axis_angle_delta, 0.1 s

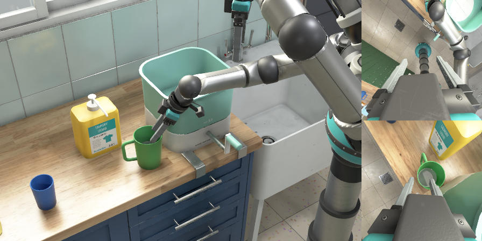R 596 -76 1074, 50 2 -87, 16 -98 7, 42. L 339 0 1473, 0 0 -100, 0 -100 0, 80. Camera 232 1113 2135, 18 -76 -63, -98 -22 -1

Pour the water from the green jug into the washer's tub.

right position: 0.6 0.6 -0.8; rotation: 0.76 0.07 -0.65 0.1
